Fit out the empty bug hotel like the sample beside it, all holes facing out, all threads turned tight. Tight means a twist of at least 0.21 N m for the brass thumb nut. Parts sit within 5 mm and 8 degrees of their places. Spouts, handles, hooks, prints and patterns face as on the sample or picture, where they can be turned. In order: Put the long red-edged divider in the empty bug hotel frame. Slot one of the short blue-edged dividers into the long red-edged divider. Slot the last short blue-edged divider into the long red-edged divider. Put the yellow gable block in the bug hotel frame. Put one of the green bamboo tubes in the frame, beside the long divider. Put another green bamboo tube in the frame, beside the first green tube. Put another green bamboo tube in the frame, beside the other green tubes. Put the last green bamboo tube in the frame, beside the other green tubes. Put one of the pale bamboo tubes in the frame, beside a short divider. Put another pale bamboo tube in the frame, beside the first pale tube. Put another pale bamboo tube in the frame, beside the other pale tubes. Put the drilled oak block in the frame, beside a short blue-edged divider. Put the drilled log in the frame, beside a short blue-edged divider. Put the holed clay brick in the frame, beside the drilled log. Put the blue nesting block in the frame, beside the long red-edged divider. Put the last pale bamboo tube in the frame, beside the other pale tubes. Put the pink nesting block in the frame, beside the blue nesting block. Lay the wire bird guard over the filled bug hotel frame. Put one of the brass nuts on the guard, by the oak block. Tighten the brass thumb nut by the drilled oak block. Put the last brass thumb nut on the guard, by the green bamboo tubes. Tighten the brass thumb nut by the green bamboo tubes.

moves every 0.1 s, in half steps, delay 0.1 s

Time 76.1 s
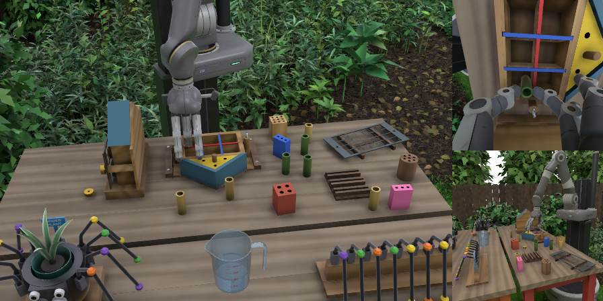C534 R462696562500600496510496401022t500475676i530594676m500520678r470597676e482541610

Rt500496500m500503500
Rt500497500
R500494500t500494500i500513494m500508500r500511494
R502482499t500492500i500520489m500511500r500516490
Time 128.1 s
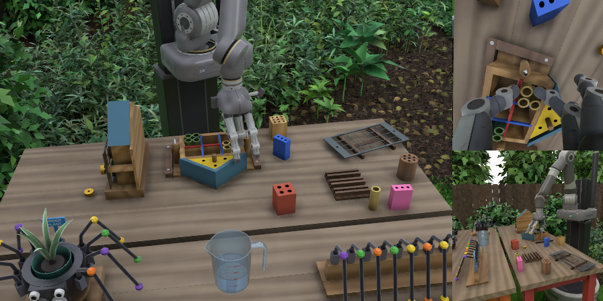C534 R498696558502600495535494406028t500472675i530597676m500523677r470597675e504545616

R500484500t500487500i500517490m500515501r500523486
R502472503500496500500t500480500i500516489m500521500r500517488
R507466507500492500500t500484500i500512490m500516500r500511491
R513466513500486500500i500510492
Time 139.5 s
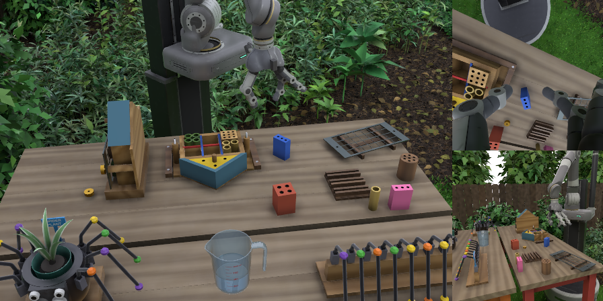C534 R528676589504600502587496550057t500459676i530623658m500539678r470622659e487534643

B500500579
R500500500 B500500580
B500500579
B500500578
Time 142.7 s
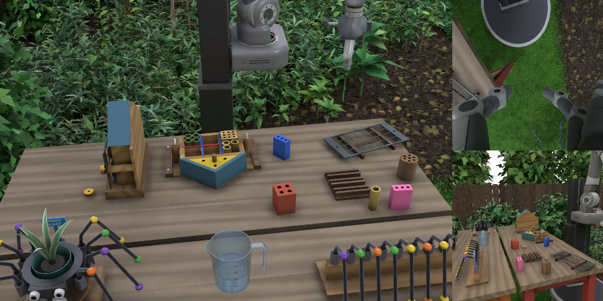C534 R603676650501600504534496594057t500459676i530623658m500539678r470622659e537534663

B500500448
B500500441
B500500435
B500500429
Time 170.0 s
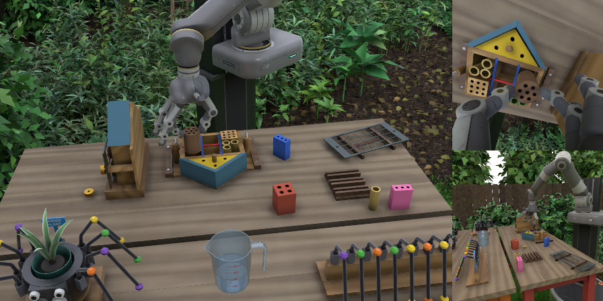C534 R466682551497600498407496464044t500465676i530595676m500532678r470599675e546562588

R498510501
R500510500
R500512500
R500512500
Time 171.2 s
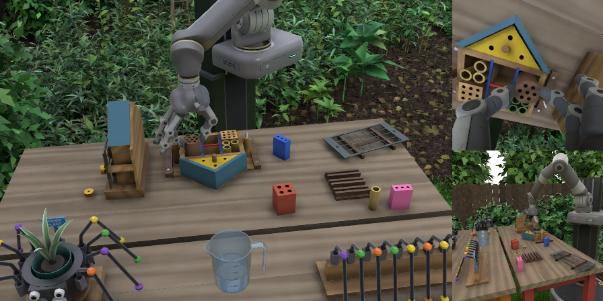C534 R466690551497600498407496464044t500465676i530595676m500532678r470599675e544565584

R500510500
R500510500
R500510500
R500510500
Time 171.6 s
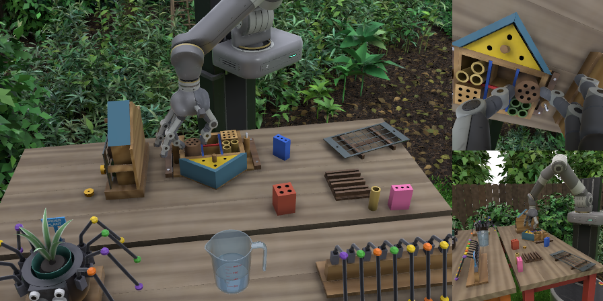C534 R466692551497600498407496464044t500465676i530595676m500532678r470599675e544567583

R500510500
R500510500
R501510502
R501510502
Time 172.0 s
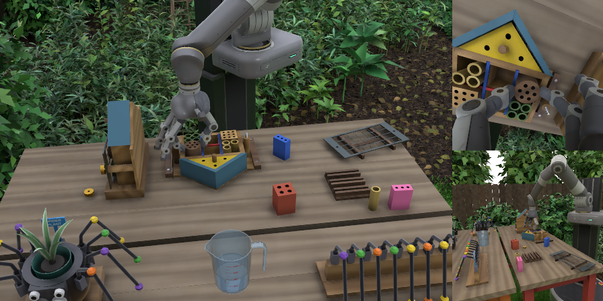C534 R466695551497600498407496465044t500465676i530595676m500532678r470599675e543568581

hold
hold
Rm500481494r500499500
R500500500t500506499m500491498
R499500498500502500500t500499500m500500501r500501500
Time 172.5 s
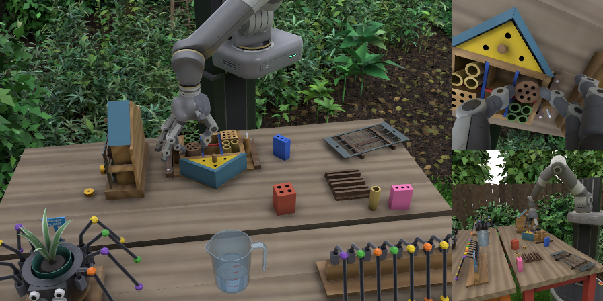C534 R466696551497600498407496465044t500465676i530595676m500532678r470598675e543568581

Rt500498500m500502500r500501500
Rt500497500m500502500
Rt500496500m500503499
hold
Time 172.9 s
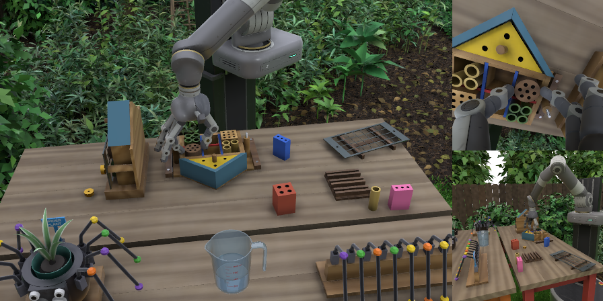C534 R466696551497600498406496465051t500461676i530595676m500535678r470599675e543568581

Rt500499500i500508496m500503500r500507496
R501496502t500496500i500516491m500506500r500514491
R503484501t500492500i500517490m500509500r500514491
R505476497i500516490m500508500r500514490
R511474491i500512492r500513490
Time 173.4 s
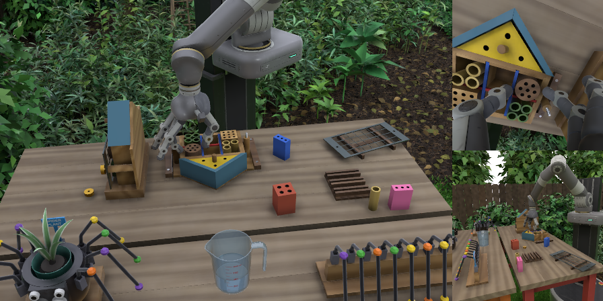C534 R466693551497600498406496465064t500456676i530611667m500542678r470612667e544567583

R519474485i500510492
R535480473500502500500i500507494r500506495
R550486460500504500500e546512508
R566490447501504502500
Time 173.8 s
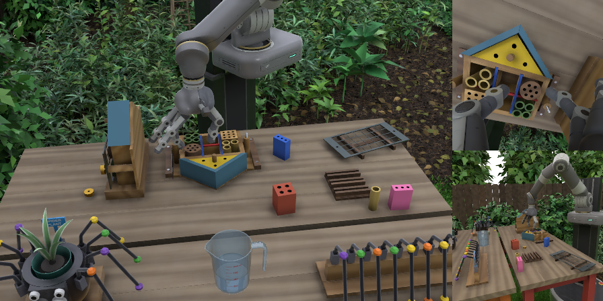C534 R473688546497600498406496467070t500453676i530623658m500545678r470624658e551567586

R576490441500504500500
R579490438500506500500
R578490437500506500500
R579492438500504500500
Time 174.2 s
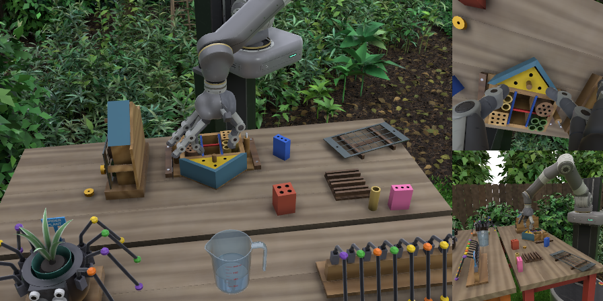C534 R489686533496600498405495470070t500453676i530624657m500546678r470625657e562571588

R579492438500504500500e539528505
R579490438499504498500e537532502
R578490437499506498500
R576490438500506500500
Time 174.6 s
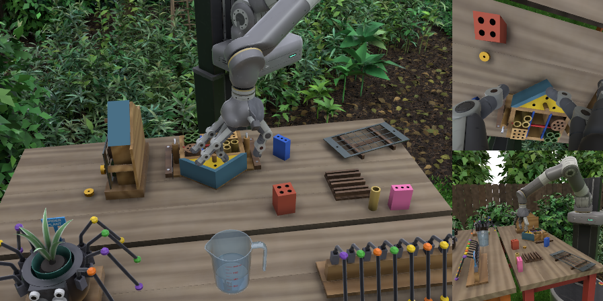C534 R507684519495600499404495474070t500453676i530624657m500546678r470625657e571578589

R578490440500504500500
R576492441499504498500
R568496446499504498500
R547504462
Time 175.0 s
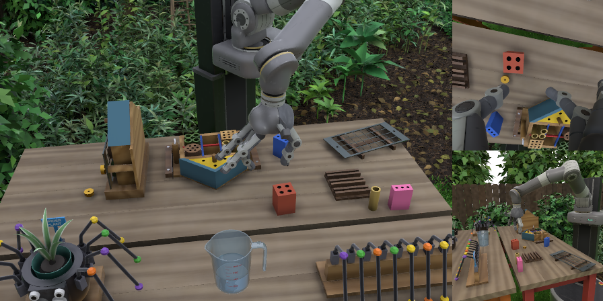C534 R524682506495600499403495478070t500453676i530624657m500546678r470625657e574584588

R528512477499502498500
R514522488
R507528493e507522493
R503532498
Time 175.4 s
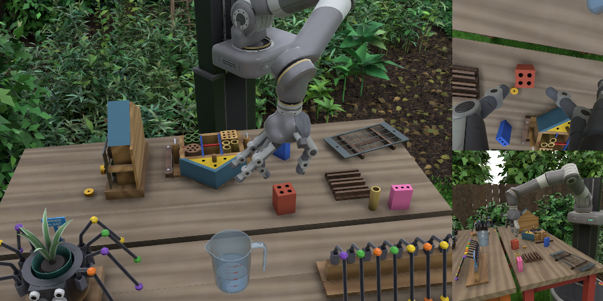C534 R530686501495600499402495479070t500453676i530624657m500546678r470625657e576589586

R500528500
R498514501
R498504501
hold
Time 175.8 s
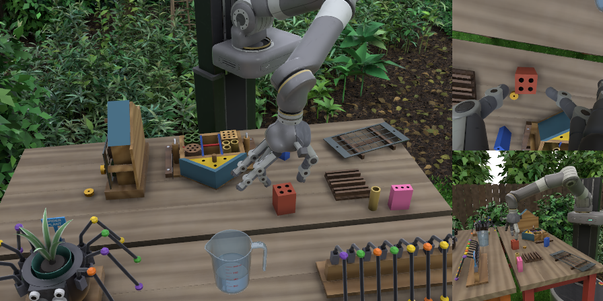C534 R530690501496600499402496479070t500453676i530624657m500546678r470625657e576591585

hold
R502514499t500505500m500495500
R503530501
R503532501t500505500m500495500
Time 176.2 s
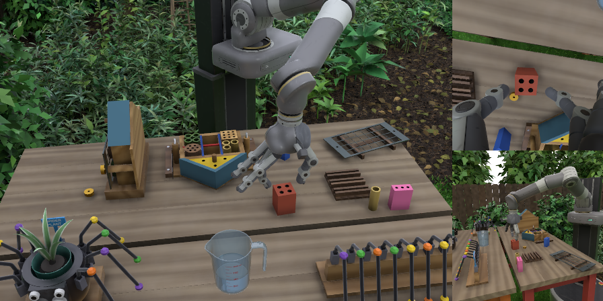C534 R530694501496600499402496479064t500455676i530624657m500542678r470625657e576592584

R500526500t500505500m500495500
R500520500t500505500m500495500
R500514500t500505500m500495500
R500506500t500505500m500495500
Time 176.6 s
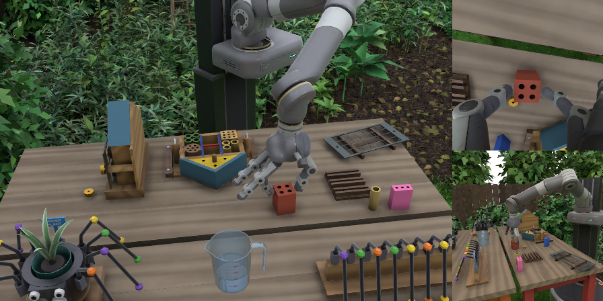C534 R531698501496600499402496479054t500460676i530624657m500537678r470625657e577595583

Rt500505500m500495500
R500500500t500505500m500495500
Rt500499500m500499500
Rt500505499i500498501m500491498r500499501
Rt500511497i500493506m500483495r500495504
R500496500t500516496i500492506m500477493r500491507
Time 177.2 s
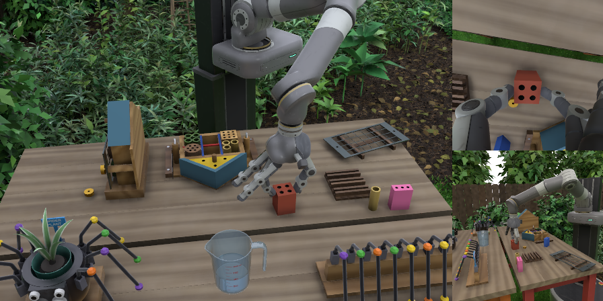C534 R531699501496600499402496479046t500463676i530623658m500533678r470624658e577595583

R500480500i500492506r500492506
R500460500t500516496i500492506m500478493r500492506
R499440503i500492505r500492505
R499428503i500492505r500492505e499468517
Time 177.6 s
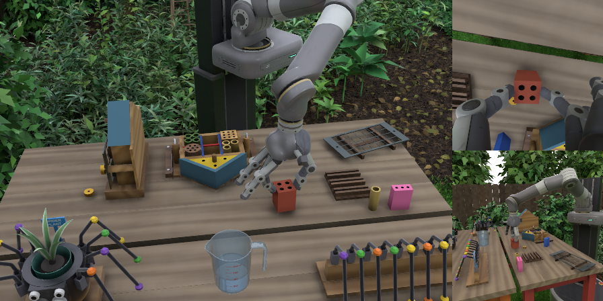C534 R531693501496600499402496479044t500464676i530613666m500532678r470613666e576590585

R498440508500496500500i500492505m500477493r500492505e500470519
R495460518501490502500i500492505r500492505
R488476537501480502500i500492504r500492505
R482482553500470500500i500492504r500491504
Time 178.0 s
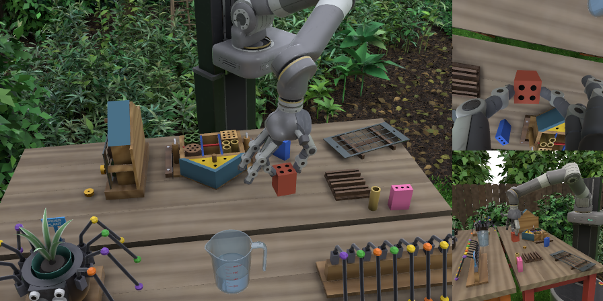C534 R530681504495600498404495473044t500465676i530603672m500532678r470603672e576583590

R475486567500462500500i500493504r500494503
R467490574500456500500r500495502
R460492577502452499500
R456490575503452501500
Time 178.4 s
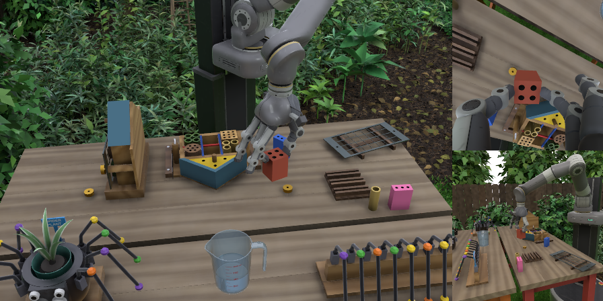C534 R523679519496600496417495445044t500465676i530595676m500532678r470596676e571568600

R452490570501452502500e461444535
R451490563501452502500
R444490561503452501500
R438490555503454501500
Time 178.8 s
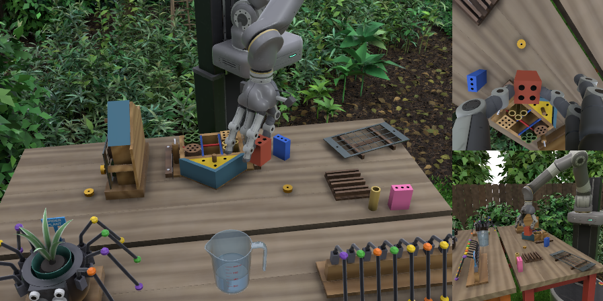C534 R513677534497600495443495418044t500465676i530595677m500532678r470595676e560555607

R435492550500454500500
R431494548500452500500
R426496544501452502500
R425498539501454502500e440480503
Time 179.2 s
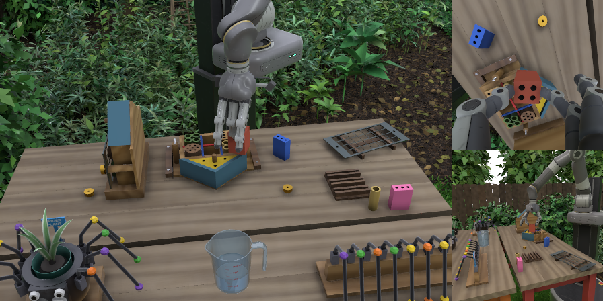C534 R497676545499600495477495403044t500465676i530595677m500532678r470595676e543546611

R434500531501460502500
R447502521501468502500
R459504515500478500500
R471508510500486500500
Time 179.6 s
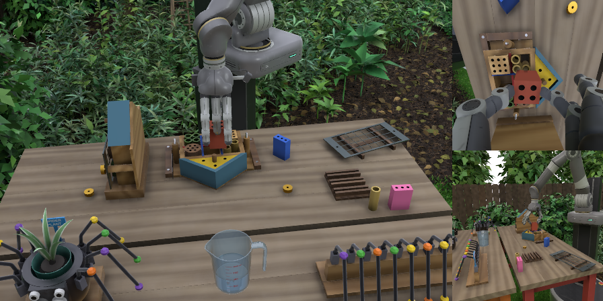C534 R484677551500600495506495400044t500465676i530595677m500532678r470595676e533543610

R484506505501492502500
hold
hold
hold
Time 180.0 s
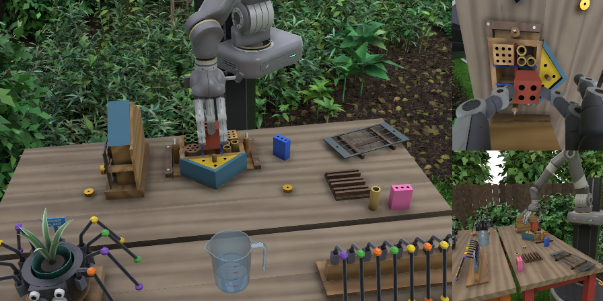C534 R481678552500600495511495401044t500465676i530595677m500532678r470595676e532544609

R503502501
R503506501
R503508501502500499500
R501508502
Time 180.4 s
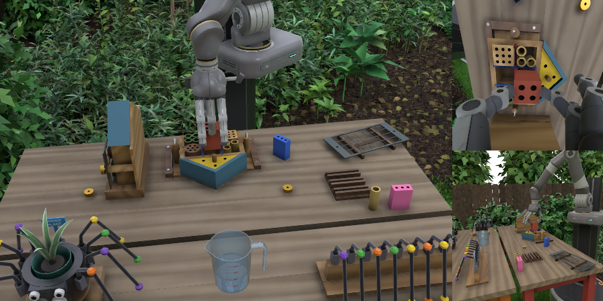C534 R481679553500600495511495401044t500465676i530595677m500532678r470595676e533544608

R500508500
R500510500
R500510500
R500510500
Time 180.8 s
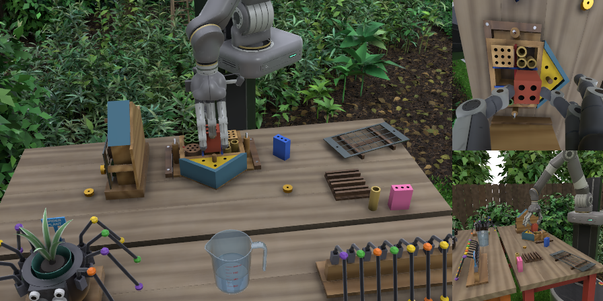C534 R481682553501600496511496401044t500465676i530595677m500532678r470595676e533545606

R499508503
R499508503
R500510500
R500510500
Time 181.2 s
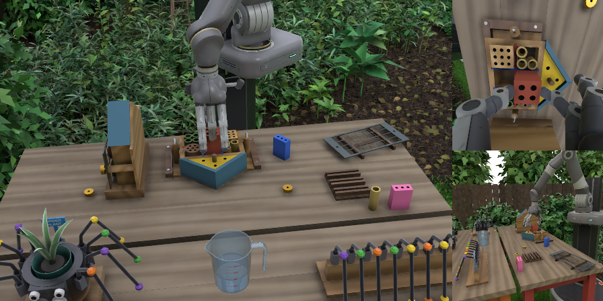C534 R481684553501600496511496401044t500465676i530595677m500532678r470595676e532546604

R500508500
R500508500
R500510500
R500510500
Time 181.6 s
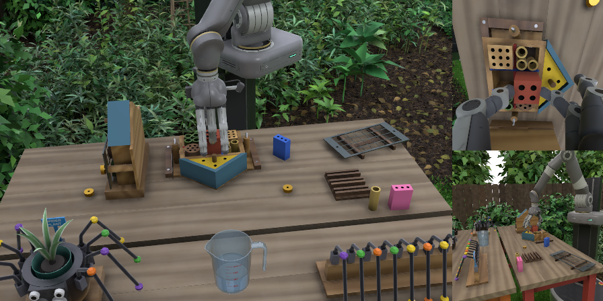C534 R481686553501600496511496401044t500465676i530595677m500532678r470595676e532547602

R500510500
R501508502
R500508500
R500510500
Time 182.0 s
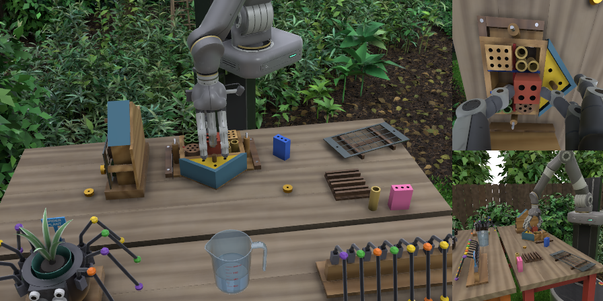C534 R481689553501600496511496401044t500465676i530595677m500532678r470595676e532548600

R500510500
R500510500
R500508500
R500508500
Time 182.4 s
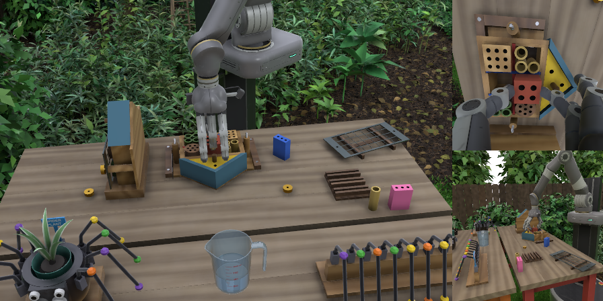C534 R481692553501600496511496401044t500465676i530595677m500532678r470595676e531550598

R500508500
hold
hold
hold
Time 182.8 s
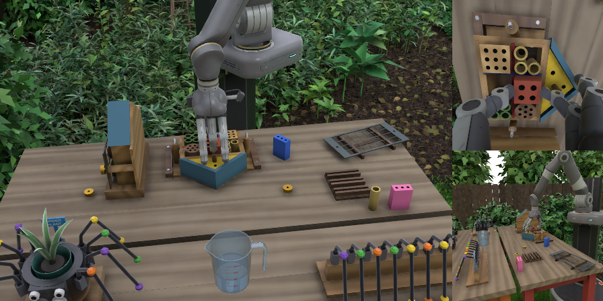C534 R481693553501600496511496401044t500465676i530595677m500532678r470595676e531550597

Rt500509498m500487497
R500494500t500501500m500499500
R501484502t500499500m500501500
R504476502500502500500t500497500m500502500
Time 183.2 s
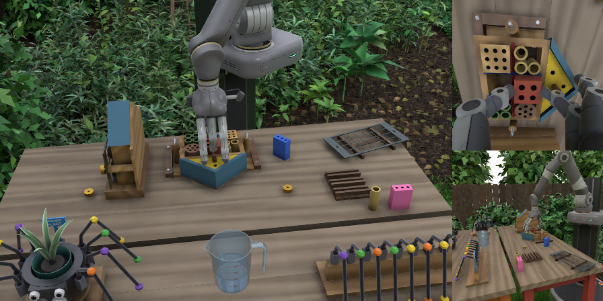C534 R481692553501600496511496401047t500464676i530595677m500534679r470595676e531549599

R508474502500504500500t500496500m500503500
R516476502500508500500t500496500i500512493m500505500r500512494e519490521
R528480506500514500500t500497500i500517491r500520489e526490526
R544486509500520500500i500520488m500503500r500520488e533490531
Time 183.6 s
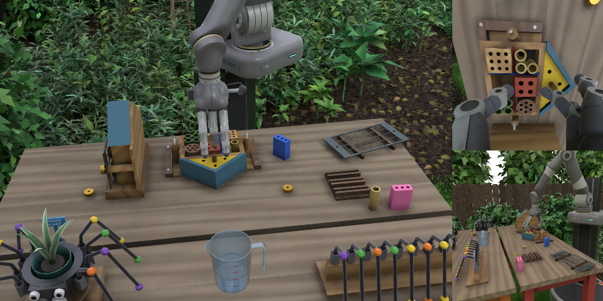C534 R484687553500600495506495400054t500460676i530601673m500537678r470601673e535547604

R556490513500526500500i500516489r500516489e539490537
R564490513500530500500i500512490r500511491e544492541
R568490515500532500500i500509493r500507494e546494541
R569494514498532501500r500504496
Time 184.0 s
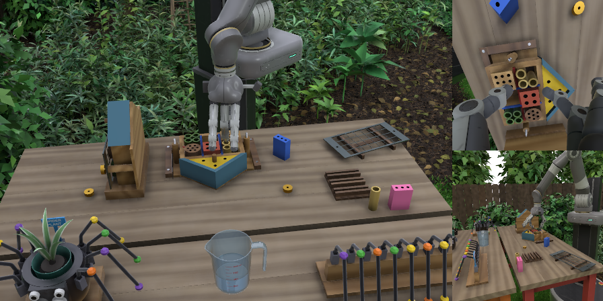C534 R497684556499600495485495401056t500459676i530620660m500539678r470621660e544545613

R568502513498532501500
R566510514500532500500
R566514514500532500500
R566514514500532500500r500501500
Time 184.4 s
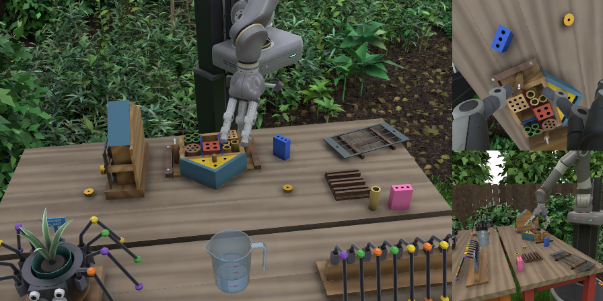C534 R512685559497600494460493408056t500459676i530624657m500539678r470624657e556546621

R568514515499532498500
R566514514499532498500e560524530
R561514513500530500500
R555512511500526500500
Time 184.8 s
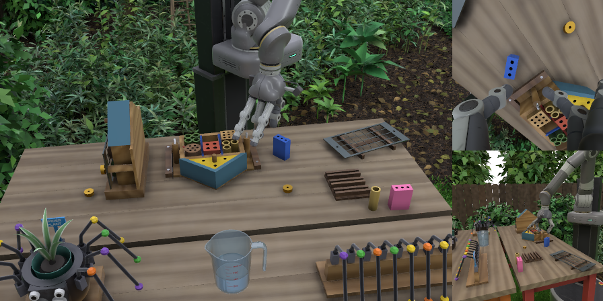C534 R527688562495600494439493421057t500459676i530624657m500539678r470625657e570552627

R542508509500518500500
R528506506500512500500
R516504502499506498500
hold
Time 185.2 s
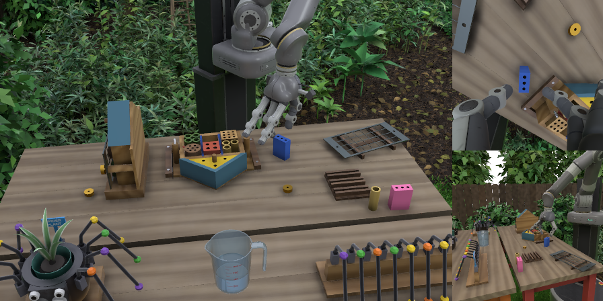C534 R535690564494600495429492430057t500459676i530624657m500539678r470625657e575555631

hold
R498510501502500499500t500504500m500495500
R498520501t500505500m500494500
R497522499t500505500
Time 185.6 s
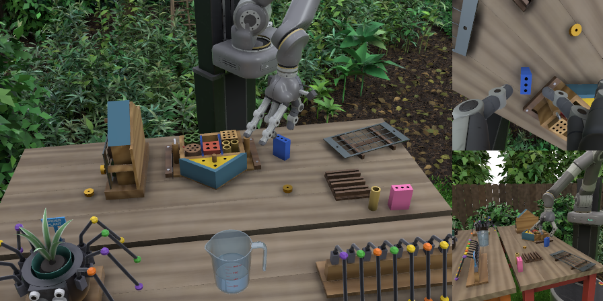C534 R535692564495600495429493430053t500461676i530624657m500537678r470625657e575556629

R498520501501500497500t500505500m500494500
R500516500t500505500m500494500
R500514500t500505500m500494500
R500514500t500505500m500494500
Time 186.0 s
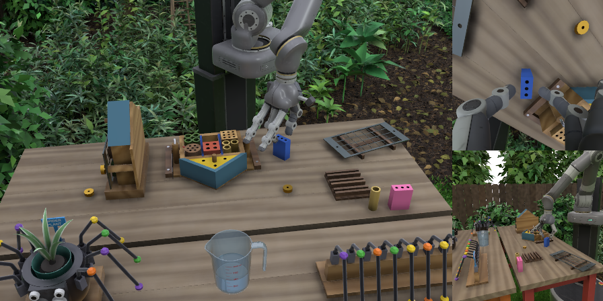C534 R535696564496600496428494430040t500467676i530624657m500529678r470625657e575557625

R500512500t500505500m500494500
R499508498t500505500m500494500
R500504500t500505500m500494500
R500502500t500505500m500494500
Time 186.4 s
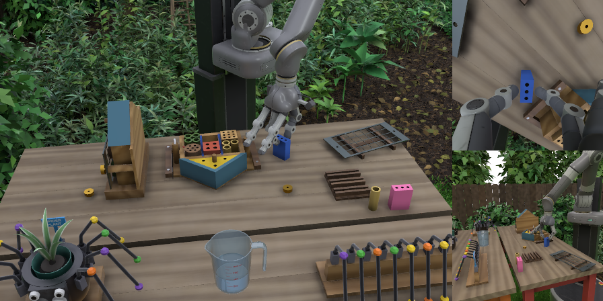C534 R535698564496600496428494430027t500472676i530624657m500522678r470625657e576558624

Rt500505500m500494500
R500500500t500501500m500498499
Rt500504499i500499501m500493497r500499501
Rt500508497i500495504m500487494r500495505
